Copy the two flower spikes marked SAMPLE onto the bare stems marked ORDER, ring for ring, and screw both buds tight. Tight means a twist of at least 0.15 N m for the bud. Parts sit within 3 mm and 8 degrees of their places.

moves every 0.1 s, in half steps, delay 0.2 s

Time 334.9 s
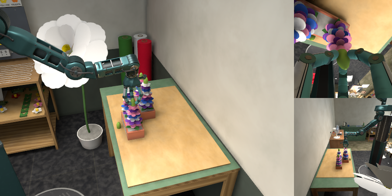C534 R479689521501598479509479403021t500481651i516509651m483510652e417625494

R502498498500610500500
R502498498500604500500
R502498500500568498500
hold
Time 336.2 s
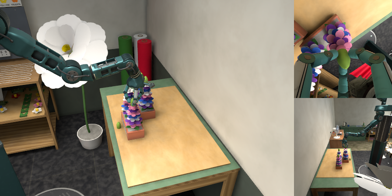C534 R479689521484598487424480439025t500480651i518511652m482510652e413629494

R496502501500388500500
R496500501500386500500t500499500i502501500m499501500
R498500500500386500500t500498501i502501501m498501501
R498500498500386502500
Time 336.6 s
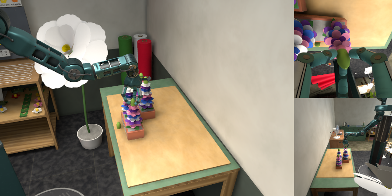C534 R479689521499598478492478403028t500478651i519511651m481511651e416626494

R498500498500388502500t500498501
R498500498502390502500
R498500500500390500500i501500500
R498498498500388500500
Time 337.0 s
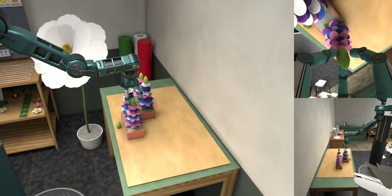C534 R478689520513598482558478422032t500476652i521512652m479512652e420621495

R498500498500386500500
R500498498500386502500
R500500500500388502500
R502498500500388500500
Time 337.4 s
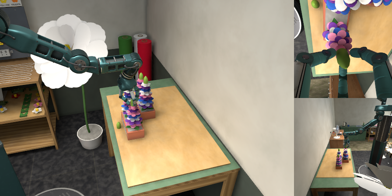C534 R479689520521598499598479497033t500475653i522513652m479512652e422617498

R500500498500386500500
R500500498500386500500
R502500500498388500500
R502500500498390500500
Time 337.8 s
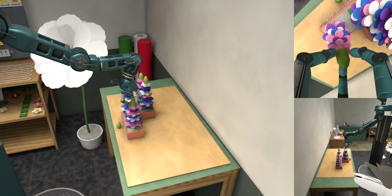C534 R479689520515598515570479569033t500475653i522513652m479512652e422617500

R502500500500388500500
R502500500500386500500
R500500500500386500500
R502500502500386500500
